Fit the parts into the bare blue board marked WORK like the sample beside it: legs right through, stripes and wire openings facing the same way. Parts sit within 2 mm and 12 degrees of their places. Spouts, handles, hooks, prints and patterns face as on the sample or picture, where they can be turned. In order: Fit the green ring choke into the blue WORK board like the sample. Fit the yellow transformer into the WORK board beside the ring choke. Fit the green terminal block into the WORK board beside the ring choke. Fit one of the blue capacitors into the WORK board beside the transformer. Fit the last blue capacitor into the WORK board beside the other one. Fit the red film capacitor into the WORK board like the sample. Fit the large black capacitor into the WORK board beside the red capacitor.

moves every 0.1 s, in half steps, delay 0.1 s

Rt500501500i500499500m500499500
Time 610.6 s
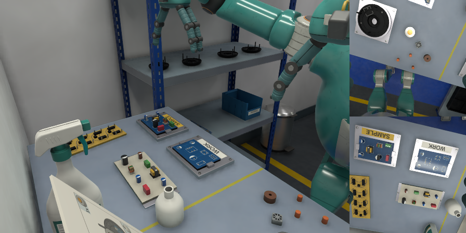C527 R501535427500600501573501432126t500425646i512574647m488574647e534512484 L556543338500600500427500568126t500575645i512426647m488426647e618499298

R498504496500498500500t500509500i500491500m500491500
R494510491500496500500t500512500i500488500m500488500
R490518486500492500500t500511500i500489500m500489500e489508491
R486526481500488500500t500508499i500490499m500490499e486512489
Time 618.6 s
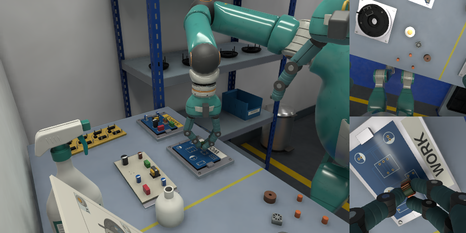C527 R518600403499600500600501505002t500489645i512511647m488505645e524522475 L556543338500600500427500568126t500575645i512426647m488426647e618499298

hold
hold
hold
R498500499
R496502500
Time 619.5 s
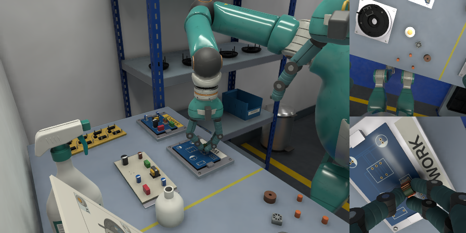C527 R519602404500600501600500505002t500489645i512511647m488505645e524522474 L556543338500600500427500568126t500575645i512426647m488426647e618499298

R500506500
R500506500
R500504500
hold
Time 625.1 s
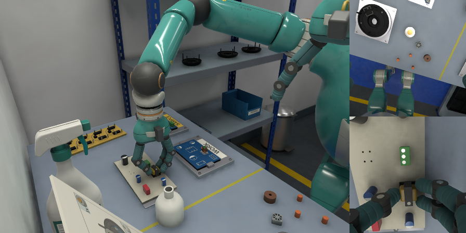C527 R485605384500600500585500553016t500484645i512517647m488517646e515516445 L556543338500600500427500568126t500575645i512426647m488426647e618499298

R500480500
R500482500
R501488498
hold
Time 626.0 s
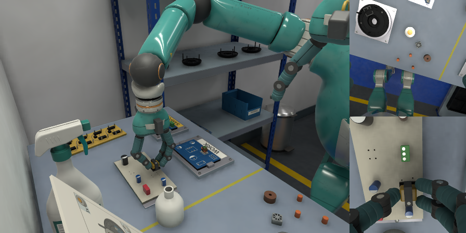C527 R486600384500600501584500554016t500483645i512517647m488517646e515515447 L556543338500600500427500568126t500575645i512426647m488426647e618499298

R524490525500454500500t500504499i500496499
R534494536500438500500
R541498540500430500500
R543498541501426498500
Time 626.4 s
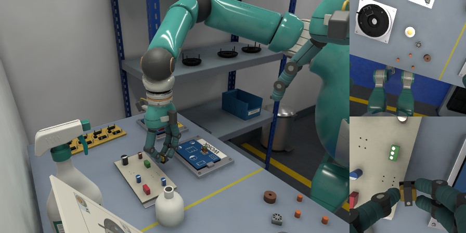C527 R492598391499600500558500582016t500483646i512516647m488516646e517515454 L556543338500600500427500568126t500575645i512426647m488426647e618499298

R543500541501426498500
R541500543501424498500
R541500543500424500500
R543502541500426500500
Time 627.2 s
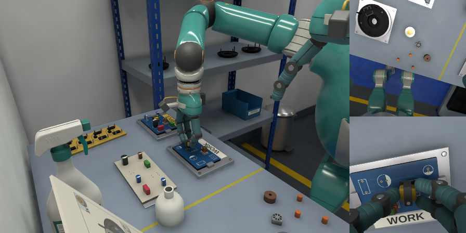C527 R509599408499600501455499589016t500483646i512516647m488516646e525522477 L556543338500600500427500568126t500575645i512426647m488426647e618499298

R507510507
R502504501501498498500
hold
R500500500500500500500
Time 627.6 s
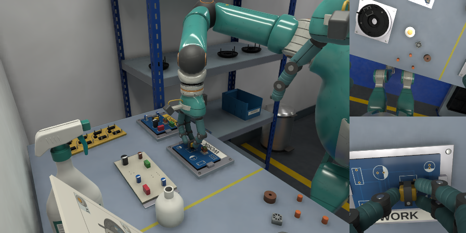C527 R511601409500600501448499585016t500483646i512516647m488516646e526523479 L556543338500600500427500568126t500575645i512426647m488426647e618499298

hold
hold
R497502501
R496504500
R497504501
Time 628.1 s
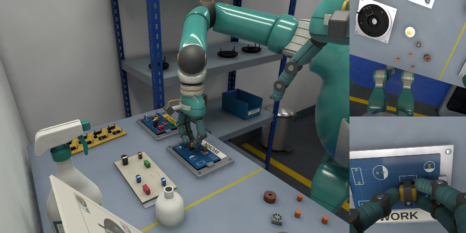C527 R511601409500600501448499585016t500483646i512516647m488516646e526523479 L556543338500600500427500568126t500575645i512426647m488426647e618499298

R500504500
R500506500
R500506500
hold
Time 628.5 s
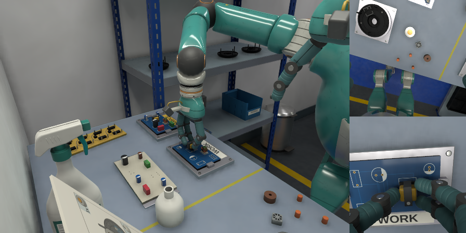C527 R510602409500600501448499585016t500483646i512516647m488516646e526523478 L556543338500600500427500568126t500575645i512426647m488426647e618499298

hold
hold
R500502500
R500504500t500503499i500498499m500497499
R500504500t500501500i500499500m500499500
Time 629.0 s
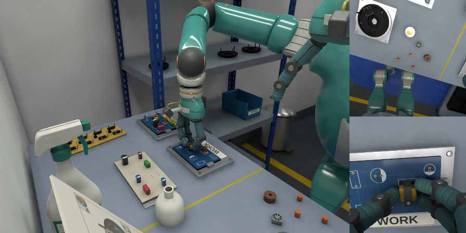C527 R510603409500600501448499585016t500483646i512516647m488516646e526523478 L556543338500600500427500568126t500575645i512426647m488426647e618499298

Rt500499500i500501500m500501500
Rt500498500i500502500m500502500
Rt500496500i500504500m500504500
Rt500495500i500505500m500505500
Rm500504500
Rm500502500
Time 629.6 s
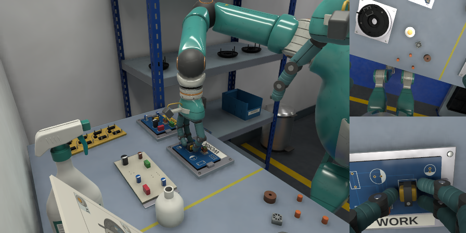C527 R510604409500600501448499585023t500479646i512520647m488520647e526523478 L556543338500600500427500568126t500575645i512426647m488426647e618499298

hold
hold
R500498500
R495490497500508500500
R485482493500520500500t500504500i500496500m500496500
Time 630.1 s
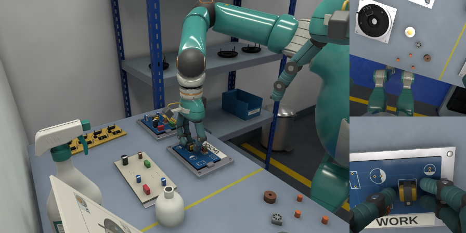C527 R510603409500600501449499586028t500477646i512522647m488522647e526523478 L556543338500600500427500568126t500575645i512426647m488426647e618499298

R474482486500538500500t500504499i500497499m500498499
R461488480502556501500t500504500i500497500m500497500
R452492474502568501500t500503499i500498499
R449496472499574502500t500504498i500497499m500497499
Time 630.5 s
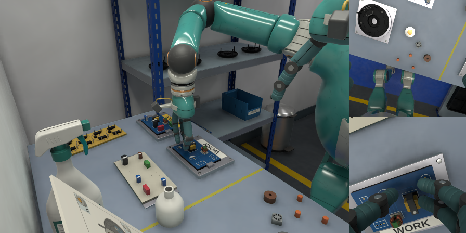C527 R503600406500600501480499598021t500481645i512519646m488519646e524521475 L556543338500600500427500568126t500575645i512426647m488426647e618499298

R448498474499576502500t500502500i500499500m500499500
R448498474499578502500t500499501
R448500474499578502500
R449502472499576502500e485492457
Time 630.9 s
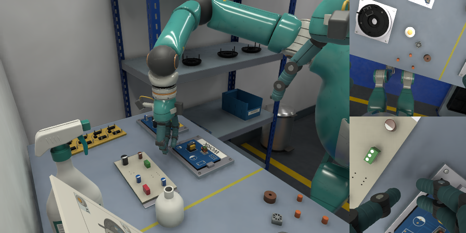C527 R490599399500600501545499589019t500482646i512518646m488518646e519517463 L556543338500600500427500568126t500575645i512426647m488426647e618499298

R451504473499572502500t500499500e486496455
R454504475499566502500e488496459
R466506483499550502500
R478510490500532500500
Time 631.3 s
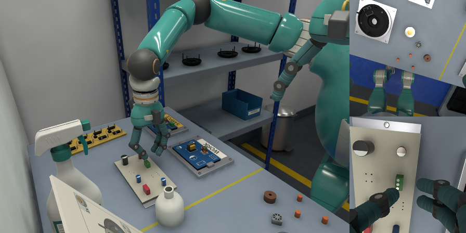C527 R481600394499600500579500561020t500481646i512518646m488518646e517516456 L556543338500600500427500568126t500575645i512426647m488426647e618499298

R489508495500516500500
hold
hold
hold
R502506501
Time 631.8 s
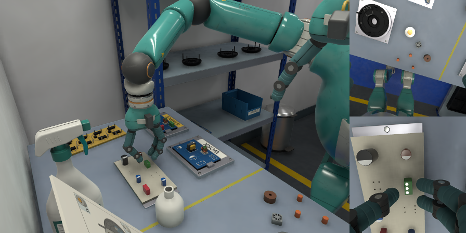C527 R479601393500600501585500552020t500481646i512518646m488518646e516516452 L556543338500600500427500568126t500575645i512426647m488426647e618499298

R502514501500498500500
R500518500
R500516500t500502500i500498500m500498500
R500512500t500504499
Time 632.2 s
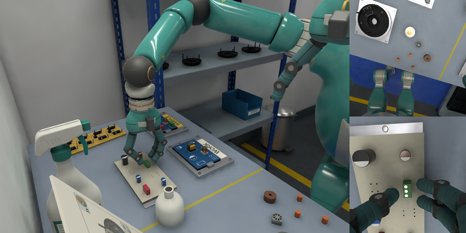C527 R480604394500600501585500553020t500481646i512518646m488518646e516517452 L556543338500600500427500568126t500575645i512426647m488426647e618499298

R500508500t500502500
R500504500t500503499i500498500m500498500
R500502500t500499500i500499500m500499500
Rt500503500i500497500m500497500
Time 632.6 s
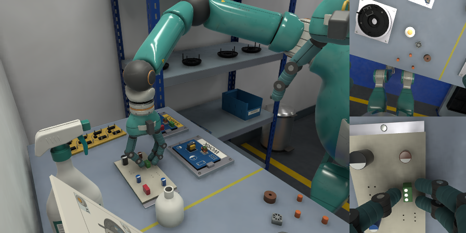C527 R480606394500600501585500553015t500484645i512516646m488516646e516517451 L556543338500600500427500568126t500575645i512426647m488426647e618499298

Rt500504500i500496500m500495500
Ri500496500
Rt500504500i500496500m500495500
Rt500499500i500501500m500499500
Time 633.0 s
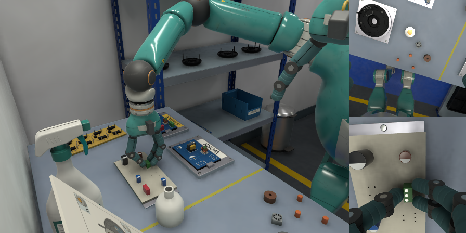C527 R480606394500600501585500553008t500487645i512513647m488512647e516517451 L556543338500600500427500568126t500575645i512426647m488426647e618499298

Rt500503499i500498499m500498499
Rt500504498m500497499
R500496500t500505498i500497499
R500492500i500497499m500497499
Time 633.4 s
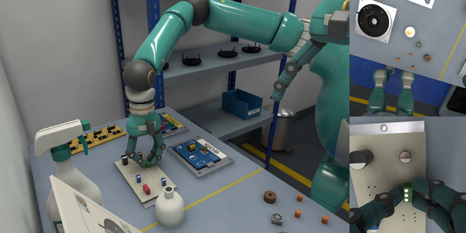C527 R480606394500600501585500553008t500487645i512513646m488512647e516517451 L556543338500600500427500568126t500575645i512426647m488426647e618499298

R500486500
R500482500
R500480500
R500480500
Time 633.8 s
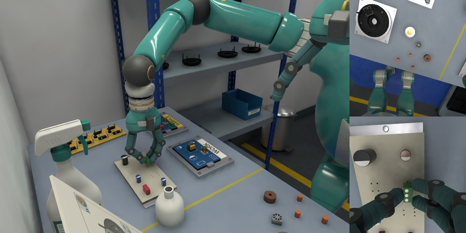C527 R480603394500600500585500553007t500488645i512513646m488512647e516516452 L556543338500600500427500568126t500575645i512426647m488426647e618499298

R500488500
hold
hold
R516494501
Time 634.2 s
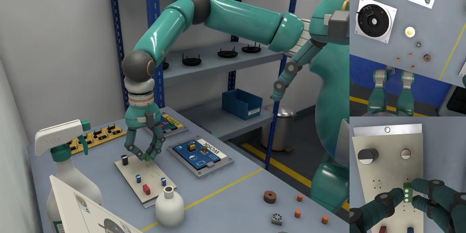C527 R480600394500600500585500553007t500488645i512513646m488512647e516516453 L556543338500600500427500568126t500575645i512426647m488426647e618499298

R536488504501498498500
R558488509
R580490513499498497500
R594492512499496497500
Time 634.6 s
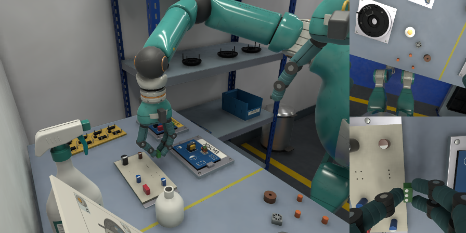C527 R492598395500600501584499554007t500488645i512513646m488512647e518516460 L556543338500600500427500568126t500575645i512426647m488426647e618499298

R598494513501496498500
R600496514502496497500
R598500513500496496500
R587506513
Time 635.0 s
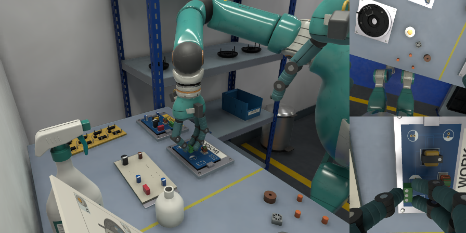C527 R511597398501600501582498557007t500488645i512513646m488512647e521518467 L556543338500600500427500568126t500575645i512426647m488426647e618499298

R571512512502498497500
R545520507
R522524502501498498500
R509516501
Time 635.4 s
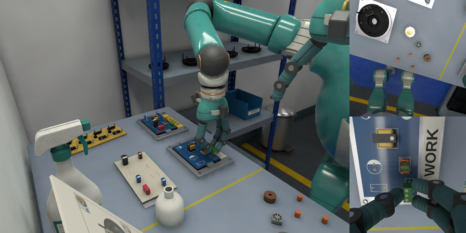C527 R524600400502600502582497558007t500488645i512513646m488512647e522519470 L556543338500600500427500568126t500575645i512426647m488426647e618499298

hold
hold
R498500499
hold
R500502500
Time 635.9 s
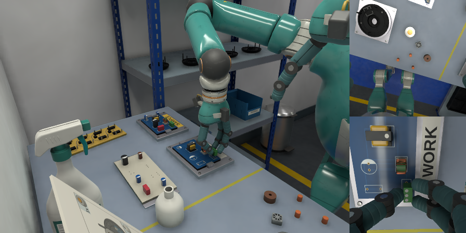C527 R525602400502600502581497558007t500488645i512513646m488512647e521519469 L556543338500600500427500568126t500575645i512426647m488426647e618499298

R500504500
R500506500
hold
R500504500
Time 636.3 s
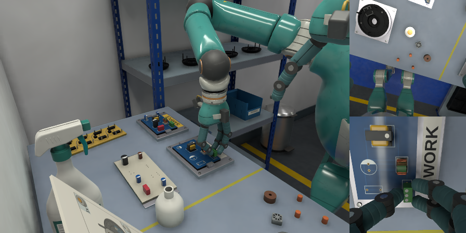C527 R525603400503600502581497558007t500488645i512513646m488512647e521519468 L556543338500600500427500568126t500575645i512426647m488426647e618499298

R500506500
hold
hold
hold
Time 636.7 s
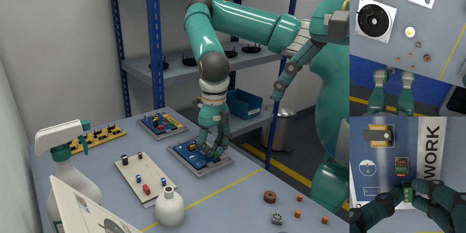C527 R525604399503600502581497558007t500488645i512513646m488512647e521519468 L556543338500600500427500568126t500575645i512426647m488426647e618499298

R500502500
R500504500t500503499i500498499
Rt500501500i500499500m500499500
Rt500499500i500501500m500501500
Rt500498500i500502500m500502500
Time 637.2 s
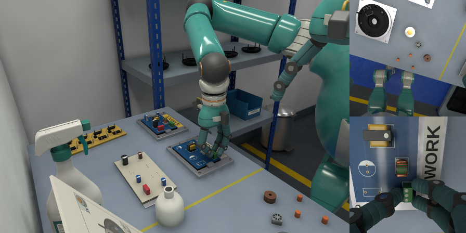C527 R525604399503600502581497558008t500487645i512513646m488512647e521519468 L556543338500600500427500568126t500575645i512426647m488426647e618499298

Rt500497500i500504500m500504500
Rt500497500
Ri500502500m500504500
Rt500498500i500501500
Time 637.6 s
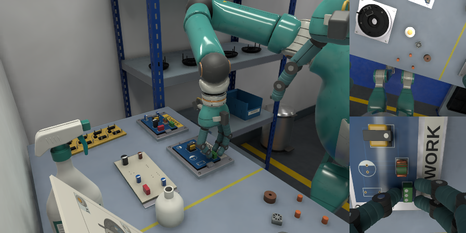C527 R525604399503600502581497558015t500484645i512516646m488515647e521519468 L556543338500600500427500568126t500575645i512426647m488426647e618499298

hold
hold
R498498499t500499500
R497482498500502500500
R493466493500506500500
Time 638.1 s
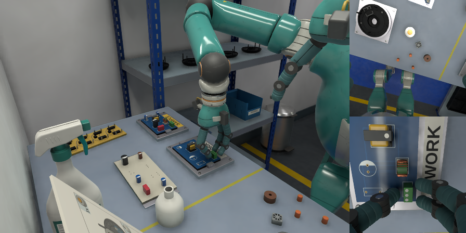C527 R524602399503600502582497558018t500482645i512517646m488517647e521519468 L556543338500600500427500568126t500575645i512426647m488426647e618499298

R470464476499520502500
R446470458501534503500
R429484443501544503500
R421498438501550503500e480482431
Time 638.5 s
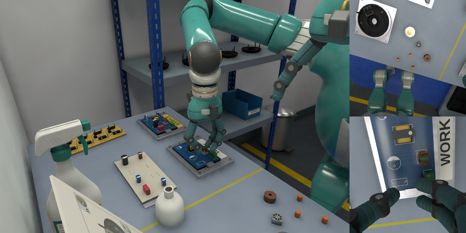C527 R516596393502600501591498542018t500482645i512517646m488517647e520517465 L556543338500600500427500568126t500575645i512426647m488426647e618499298

R420508440501552503500e481492426
R423512439498550503500
R431512444498544503500
R442514456498536503500
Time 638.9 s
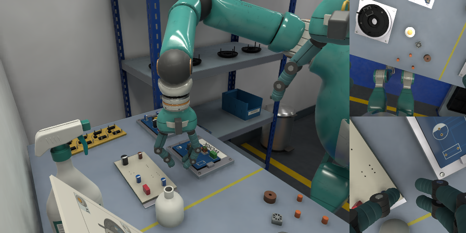C527 R497598378501600501600499501018t500482645i512517646m488517647e515514445 L556543338500600500427500568126t500575645i512426647m488426647e618499298

R458516469499526502500
R474514481499516502500
R486510491501508503500
hold
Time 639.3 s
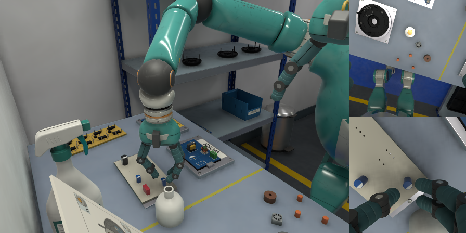C527 R491601373500600501599500487018t500482645i512517646m488517647e515514438 L556543338500600500427500568126t500575645i512426647m488426647e618499298

hold
hold
R502506501
R503514499
R501516498
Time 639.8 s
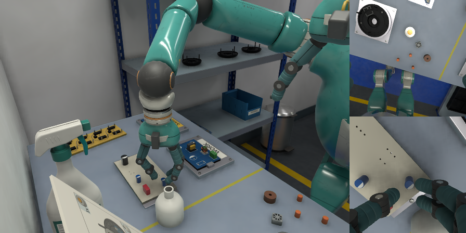C527 R491602373499600501599501487018t500482645i512517646m488517647e514514437 L556543338500600500427500568126t500575645i512426647m488426647e618499298

R500516500m500499500
R500514500t500504499i500497499m500496499
R500510500t500500501i500500501m500499500
Rt500503499i500498499m500497499
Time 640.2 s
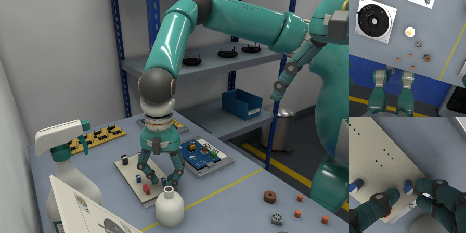C527 R491605373499600501599501487017t500482645i512516646m488516647e514515436 L556543338500600500427500568126t500575645i512426647m488426647e618499298

Rt500500501i500500501m500501500
Rt500504500i500496500m500496500
Rt500504500i500496500m500496500
Rt500505500i500495500
Rt500505500i500495500m500495500
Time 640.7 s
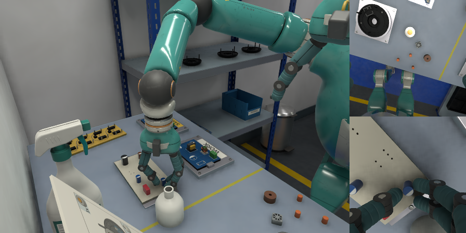C527 R491606373499600501599501487010t500486645i512513647m488513647e514515435 L556543338500600500427500568126t500575645i512426647m488426647e618499298

Rt500499500i500500499m500496500
Ri500500499m500496500
Rt500499499m500495500
Rt500503499i500498500m500499500
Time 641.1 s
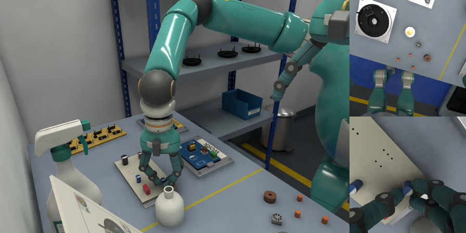C527 R491606373499600501599501487007t500487646i512513647m488508646e514515435 L556543338500600500427500568126t500575645i512426647m488426647e618499298

Rt500506498i500496499m500499499
hold
Ri500495498
R500496500t500503499
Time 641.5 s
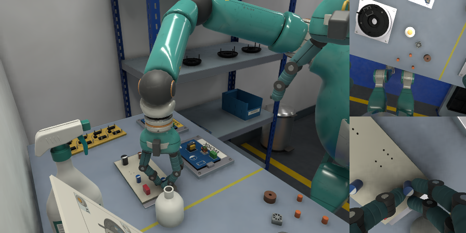C527 R491606373499600501599501487003t500489645i512513647m488506646e514515435 L556543338500600500427500568126t500575645i512426647m488426647e618499298

R500490500
R500486500
R500482500
R500480500
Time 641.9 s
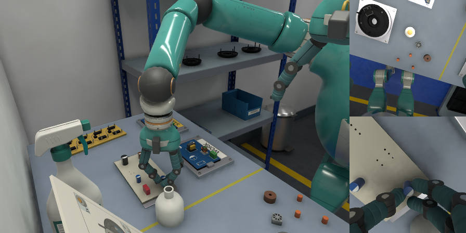C527 R491604373499600501599501487003t500489645i512512647m488506646e514514436 L556543338500600500427500568126t500575645i512426647m488426647e618499298

R500482500
R502490501
R500496500
hold
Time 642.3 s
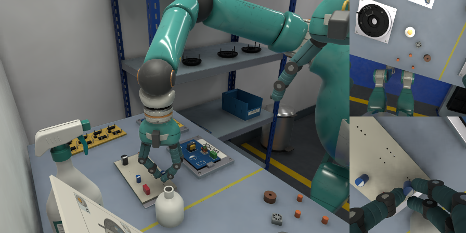C527 R491600373499600501599501487003t500489645i512512647m488506646e515513437 L556543338500600500427500568126t500575645i512426647m488426647e618499298

R500500500
R501500503498498499500
R502494511498488499500
R508490524500472500500
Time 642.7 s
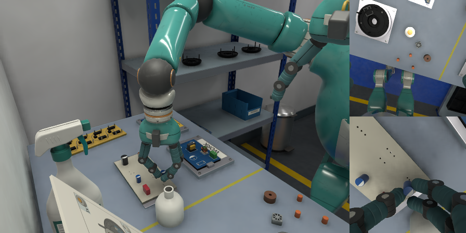C527 R491600373500600500599500487003t500489645i512512647m488506646e515513438 L556543338500600500427500568126t500575645i512426647m488426647e618499298

R514488542500452500500
R516490557501436498500
R519492564503428499500
R522494566501424498500
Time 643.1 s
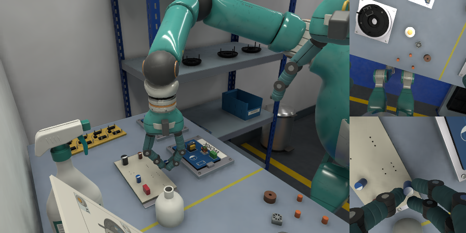C527 R493598382500600500598500521003t500489645i512512647m488506646e516514448 L556543338500600500427500568126t500575645i512426647m488426647e618499298

R521496568501422498500
R521498568501422498500
R519498567501422498500
R519502567501422498500
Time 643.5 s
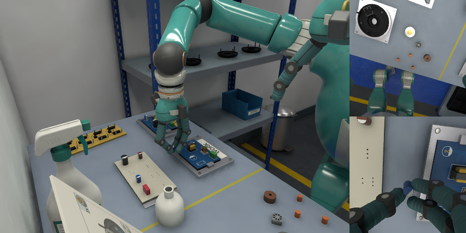C527 R498597397500600501570499572003t500489645i512512647m488506646e520517464 L556543338500600500427500568126t500575645i512426647m488426647e618499298

R519508560501430498500e526522557
R516512550501442498500e524512544
R510518533501462498500
R505524515501480498500
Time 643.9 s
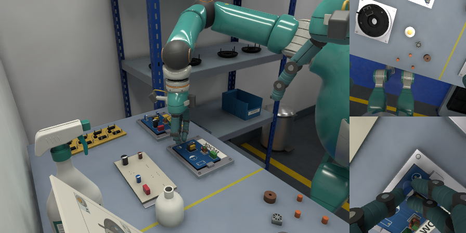C527 R502598410501600502525498597003t500489645i512512647m488506646e525522477 L556543338500600500427500568126t500575645i512426647m488426647e618499298

R501516506
R501506503500498500500
R500500500
hold
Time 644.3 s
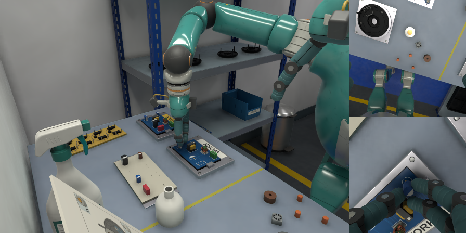C527 R503602412501600502515498599003t500489645i512512647m488506646e526523478 L556543338500600500427500568126t500575645i512426647m488426647e618499298

hold
hold
R500502500
R500504500
R500506500
